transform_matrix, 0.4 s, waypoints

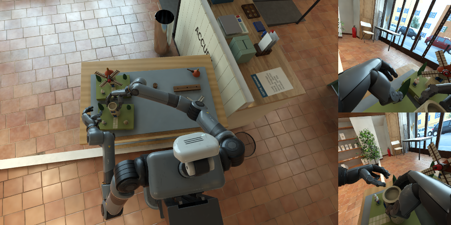R 480 309 140, -59 42 -69, 58 81 -1, 47, tips 17 14 124, 26 77 125, 6 78 125, -14 43 56. L 466 412 135, 71 -36 -61, -45 -90 0, 41, tips 17 -18 124, 26 -75 125, 6 -76 125, -13 -41 66. Base. Camera 32 136 1184, 33 -14 -93, -15 -98 10
right matrix: -0.562 0.582 -0.588 0.480 0.407 0.813 0.416 0.309 0.720 -0.006 -0.694 0.140; gripper: 0.047; thumb: 0.017 0.014 0.124; index: 0.026 0.077 0.125; middle: 0.006 0.078 0.125; ring: -0.014 0.043 0.056
left matrix: 0.545 -0.445 0.711 0.466 -0.268 -0.895 -0.355 0.412 0.794 0.003 -0.607 0.135; gripper: 0.041; thumb: 0.017 -0.018 0.124; index: 0.026 -0.075 0.125; middle: 0.006 -0.076 0.125; ring: -0.013 -0.041 0.066
base: 0.000 0.000 0.000

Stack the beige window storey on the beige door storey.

right matrix: -0.562 0.582 -0.588 0.481 0.408 0.813 0.415 0.309 0.719 -0.007 -0.695 0.141; gripper: 0.053; thumb: 0.017 0.011 0.124; index: 0.026 0.081 0.125; middle: 0.006 0.081 0.125; ring: -0.013 0.042 0.057
left matrix: 0.545 -0.445 0.711 0.467 -0.268 -0.896 -0.355 0.412 0.794 0.003 -0.607 0.135; middle: 0.006 -0.075 0.125
